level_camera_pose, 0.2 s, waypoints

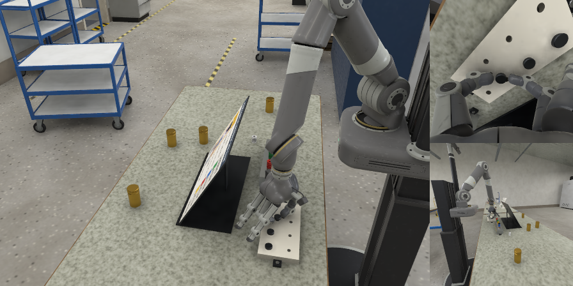R 181 828 857, 0 100 0, -85 0 -52, 27, tips 0 -27 158, 30 125 157, 0 24 160, -30 125 157. Base. Camera 854, -1 54 84, 100 2 0
R545707464500600500415500448027t500500500i500500500m500500500r500500500 B500500500

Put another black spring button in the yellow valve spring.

R545707464500600500415500448017t500505500m500495500
